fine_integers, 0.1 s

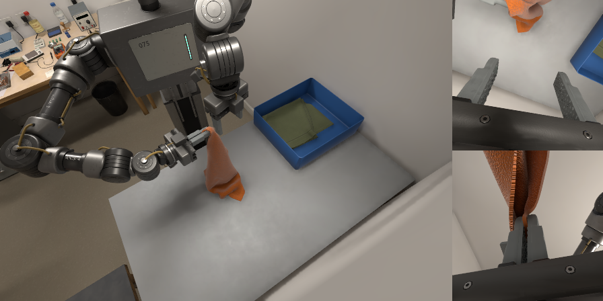R 450 27 420, -30 95 -12, -95 -31 0, 3. L 501 93 493, -1 -1 -100, -40 92 -1, 70. Camera 897 -15 996, -52 11 -85, 35 93 -9
45045,2676,41959,-15349,11154,13609,294,50056,9310,49333,6445,-30603,130,6996

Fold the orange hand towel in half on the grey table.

45292,2141,42938,-15610,11490,13327,0,50080,10276,49769,6981,-30189,657,7085
